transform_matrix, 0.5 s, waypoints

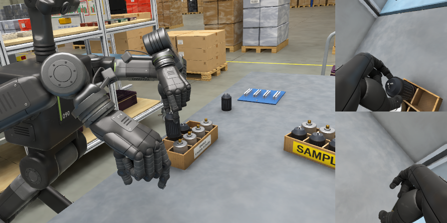R 499 -352 162, 0 0 -100, 100 0 0, 32, tips 15 14 124, 15 79 125, 7 43 74, -10 40 66, -21 39 59. L 452 -35 151, 1 0 -100, -63 78 -1, 22, tips 15 -22 124, 15 -72 125, 7 -45 63, -10 -42 56, -22 -42 51. Base. Camera 696 -742 456, -32 88 -36, 95 31 -9
right matrix: -0.004 1.000 0.003 0.499 1.000 0.004 0.004 -0.352 0.004 0.003 -1.000 0.162; gripper: 0.032; thumb: 0.015 0.014 0.124; index: 0.015 0.079 0.125; middle: 0.007 0.043 0.074; ring: -0.010 0.040 0.066; little: -0.021 0.039 0.059
left matrix: -0.778 -0.629 0.011 0.452 -0.629 0.778 -0.001 -0.035 -0.008 -0.008 -1.000 0.151; gripper: 0.022; thumb: 0.015 -0.022 0.124; index: 0.015 -0.072 0.125; middle: 0.007 -0.045 0.063; ring: -0.010 -0.042 0.056; little: -0.022 -0.042 0.051
base: 0.000 0.000 0.000

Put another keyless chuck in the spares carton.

right matrix: -0.005 1.000 0.003 0.499 1.000 0.005 0.003 -0.353 0.003 0.003 -1.000 0.162; gripper: 0.033; middle: 0.007 0.043 0.073
left matrix: -0.782 -0.624 0.001 0.419 -0.624 0.782 0.001 -0.024 -0.001 0.000 -1.000 0.147; gripper: 0.007; thumb: 0.016 -0.041 0.119; index: 0.017 -0.053 0.120; little: -0.021 -0.041 0.052
